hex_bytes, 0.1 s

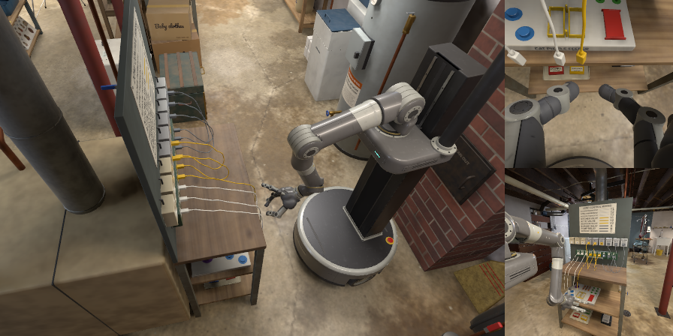R 131 1364 855, -71 70 -5, -12 -6 99, 26, tips 0 -26 176, 30 125 157, 0 24 178, -30 124 157. Base. Camera 1919, 3 77 63, 100 -3 0

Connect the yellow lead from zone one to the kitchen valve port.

8367DE85474B80F8ACD35800800800800800800800800800800800800800800800
